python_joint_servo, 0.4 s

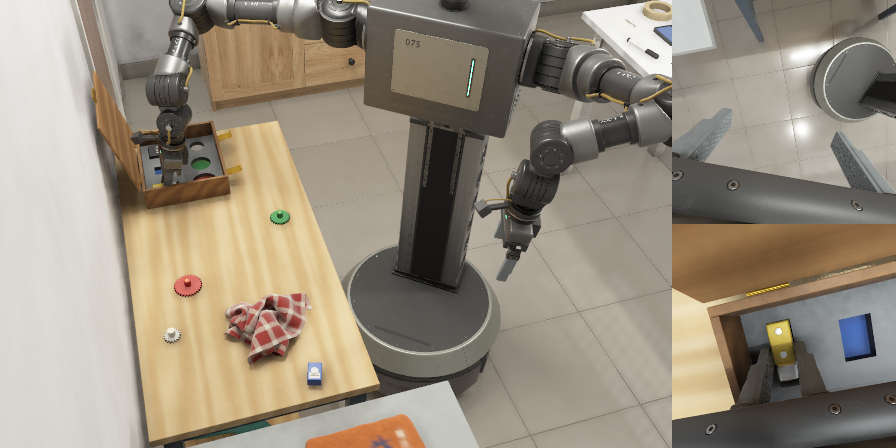R joints 77 86 -103 102 -59 -19 -24, 375 -630 837, 16 -19 -97, -79 -62 -1, 25. L joints 118 42 -122 127 -59 8 -83, 441 252 1000, 4 -14 -99, -96 -27 0, 110. Torso joints 751. Base. Camera 1523 315 2111, -66 -26 -71, -38 93 1
right.servo_j([1.349, 1.493, -1.795, 1.777, -1.025, -0.335, -0.427])
right.gripper.move(0.025)
left.servo_j([2.065, 0.740, -2.133, 2.216, -1.038, 0.146, -1.442])
left.gripper.move(0.110)
torso.move(0.751)
base.move(0.000, 0.000, 0.000)

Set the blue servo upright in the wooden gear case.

right.servo_j([1.383, 1.509, -1.762, 1.809, -1.098, -0.331, -0.405])
right.gripper.move(0.033)
left.servo_j([2.065, 0.742, -2.133, 2.217, -1.038, 0.145, -1.443])
